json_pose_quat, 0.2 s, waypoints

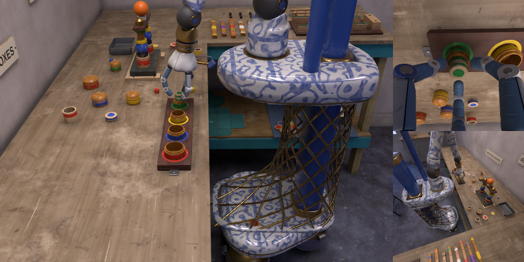R 358 161 907, 16 2 -99, 49 86 10, 41, tips 0 -29 146, 25 15 147, -25 14 146. Base. Camera 261 1313 1517, 3 -83 -55, -100 -2 -2
{"arm": {"position": [0.358, 0.161, 0.907], "rotation": [0.074, 0.259, 0.963, 0.031], "gripper": 0.041, "thumb": [0.000, -0.029, 0.146], "index": [0.025, 0.015, 0.147], "middle": [-0.025, 0.014, 0.146]}, "base": [0.000, 0.000, 0.000]}

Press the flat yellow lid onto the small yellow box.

{"arm": {"position": [0.359, 0.151, 0.970], "gripper": 0.046, "thumb": [0.000, -0.031, 0.146], "index": [0.027, 0.016, 0.146], "middle": [-0.027, 0.016, 0.146]}}
